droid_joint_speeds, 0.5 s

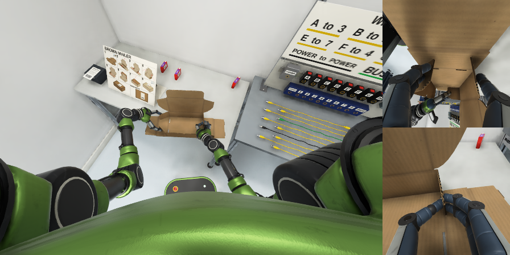R joints -15 -18 92 61 -18 43, 513 -128 821, 84 -18 -52, -20 -98 2, 0, tips 0 -12 143, 12 2 144, -12 2 147. L joints 13 8 76 51 -64 155, 539 168 827, -13 -60 -79, 98 -21 0, 93, tips 0 67 146, 12 -38 150, -12 -50 151. Torso joints 695. Base. Camera 90 -4 1678, 42 -4 -91, -8 -100 0

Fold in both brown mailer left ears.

[0.00, 0.00, 0.00, 0.00, 0.00, 0.00, 1.00, 0.000, 0.000, 0.000, 0.000, 0.000, 0.000, 0.000, 0.000, 0.000, -0.01, -0.01, 0.02, -0.01, 0.00, 0.02, 0.80, 0.000, -0.051, -0.012, 0.000, 0.030, -0.007, 0.000, 0.032, -0.009, 0.000, 0.000, 0.000, 0.000]
